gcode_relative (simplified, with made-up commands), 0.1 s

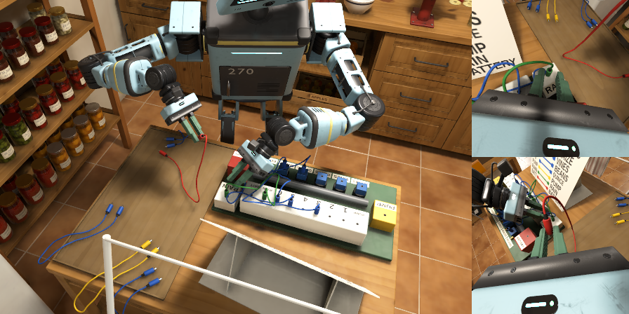R 490 -183 227, 59 53 -61, 67 -74 0, 13. L 571 -75 117, 40 -66 -64, -85 -53 1, 23. Base. Camera 1311 -75 1023, -68 0 -73, 0 100 1

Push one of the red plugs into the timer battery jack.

T1 G91 G1 X0.0 Y0.0 Z0.0 A0.0 B0.0 C0.0 S0.0
T2 G91 G1 X-3.1 Y1.1 Z22.6 A0.0 B-0.1 C-0.4 S33.6
